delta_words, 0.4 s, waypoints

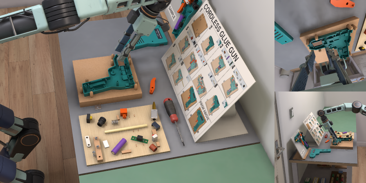R -31 965 1085, -48 87 -9, 18 0 -98, 41. Base. Camera 1880, 2 73 68, 100 -3 0

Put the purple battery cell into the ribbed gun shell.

R up 9 near 84 tipnear 3 cw 32 tipright 7 close 15 B500500500
